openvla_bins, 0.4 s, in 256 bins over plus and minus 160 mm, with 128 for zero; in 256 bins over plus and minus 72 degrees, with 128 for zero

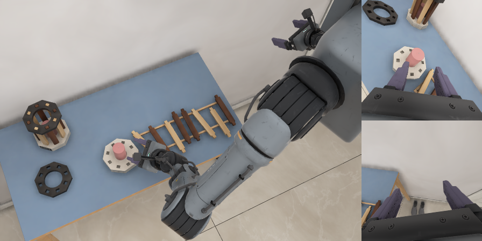R 374 -311 1509, -45 -30 84, 75 -64 17, 94. L -157 102 1472, -66 -16 74, 34 -94 10, 57. Base. Camera 1493, 2 -45 -90

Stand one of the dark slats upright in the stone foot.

128 128 128 128 128 128 255 149 122 124 164 143 91 155 128 128 128
